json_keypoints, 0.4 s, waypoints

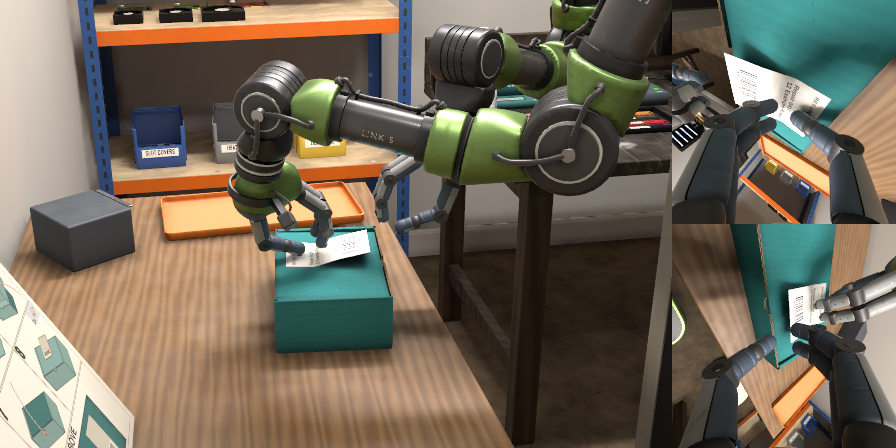R 352 -33 121, 64 -1 -77, 77 0 64, 16, tips 0 -17 145, 12 16 146, -12 16 147. L 472 -23 97, -44 -39 -81, 86 7 -51, 14, tips 0 16 145, 12 -15 147, -12 -15 147. Base. Camera 513 1135 596, -6 -92 -38, -100 8 -2
{"right": {"points": [274.9, -32.0, 213.3, 338.2, -32.8, 109.8, 365.8, -33.0, 132.9], "thumb": [0.0, -17.0, 145.2], "index": [11.5, 15.8, 146.4], "middle": [-11.5, 16.3, 146.9]}, "left": {"points": [525.3, 23.4, 193.6, 486.7, -22.1, 88.2, 457.6, -24.5, 105.3], "thumb": [0.0, 15.8, 145.3], "index": [11.5, -15.1, 146.6], "middle": [-11.5, -15.1, 146.5]}, "base": [0.0, 0.0, 0.000]}

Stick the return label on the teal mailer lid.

{"right": {"points": [268.9, -46.6, 223.4, 331.9, -47.4, 119.7, 359.8, -47.6, 143.0], "thumb": [0.0, -17.7, 145.5], "index": [11.5, 15.9, 146.3], "middle": [-11.5, 16.4, 146.8]}, "left": {"points": [526.1, 22.6, 193.6, 498.9, -20.9, 80.7, 445.4, -25.8, 112.8], "thumb": [0.0, 45.3, 150.0], "index": [11.5, -15.5, 146.8], "middle": [-11.5, -15.0, 146.7]}, "base": [-0.5, -0.1, 0.000]}
